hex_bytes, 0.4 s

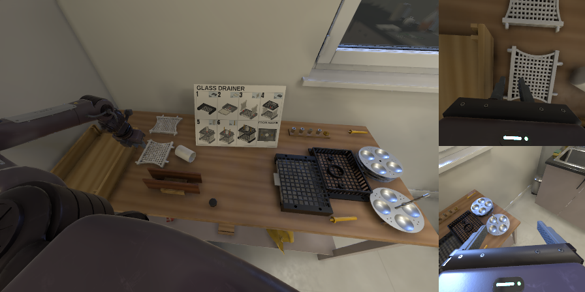R 605 308 21, 61 64 47, 62 -1 -79, 110. L -378 601 498, 4 97 26, 99 0 -14, 28. Base. Head 27 50. Camera 666, 0 77 64, 100 0 0

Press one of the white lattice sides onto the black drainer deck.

80080080080080080000081180985E800800800BE0800800800800800
